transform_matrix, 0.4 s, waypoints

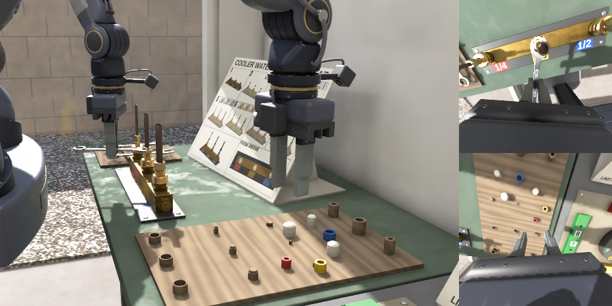R 500 -268 919, 0 0 -100, 26 -97 0, 36. L 311 179 873, -1 0 -100, -33 -94 1, 10. Base. Camera 195 -843 1131, 34 91 -26, 94 -35 1
right matrix: 0.966 0.257 0.002 0.500 0.257 -0.966 0.001 -0.268 0.002 0.000 -1.000 0.919; gripper: 0.036
left matrix: 0.943 -0.333 -0.009 0.311 -0.333 -0.943 -0.003 0.179 -0.007 0.006 -1.000 0.873; gripper: 0.010
base: 0.000 0.000 0.000

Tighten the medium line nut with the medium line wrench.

right matrix: 0.966 0.257 0.002 0.500 0.257 -0.966 0.000 -0.268 0.002 0.000 -1.000 0.919
left matrix: 0.939 -0.345 -0.002 0.313 -0.345 -0.939 -0.001 0.180 -0.002 0.001 -1.000 0.874; gripper: 0.000
